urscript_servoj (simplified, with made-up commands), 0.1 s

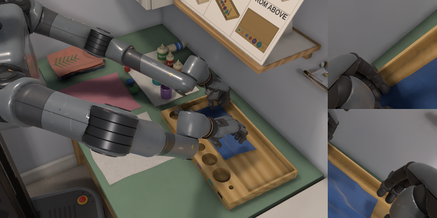R joints 88 68 -124 97 -7 -21 125, 663 -212 95, 26 6 -96, 94 20 26, 44, tips 17 16 124, 26 77 125, 6 77 124, -15 77 121. L joints 58 8 -56 51 20 -67 68, 720 0 38, -3 0 -100, -98 -21 3, 22, tips 17 -28 124, 25 -66 125, 6 -66 124, -14 -67 121. Torso joints 642. Camera 261 -930 991, 19 70 -69, 96 -27 -1
right: servoj([1.5349, 1.1820, -2.1707, 1.6946, -0.1305, -0.3736, 2.1885])
right: rq_move(138)
right: set_thumb([0.017, 0.016, 0.124])
right: set_index([0.026, 0.077, 0.125])
right: set_middle([0.006, 0.077, 0.124])
right: set_ring([-0.015, 0.077, 0.121])
left: servoj([1.0046, 0.1443, -0.9702, 0.8980, 0.3423, -1.1677, 1.1871])
left: rq_move(198)
left: set_thumb([0.017, -0.028, 0.124])
left: set_index([0.025, -0.066, 0.125])
left: set_middle([0.006, -0.066, 0.124])
left: set_ring([-0.014, -0.067, 0.121])
set_torso([0.642])

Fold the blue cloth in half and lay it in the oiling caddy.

right: rq_move(137)
right: set_thumb([0.017, 0.017, 0.124])
right: set_index([0.027, 0.078, 0.125])
right: set_middle([0.006, 0.078, 0.125])
right: set_ring([-0.016, 0.077, 0.121])
left: servoj([1.0035, 0.1380, -0.9743, 0.8833, 0.3396, -1.1560, 1.1900])
left: rq_move(197)
left: set_thumb([0.017, -0.027, 0.124])
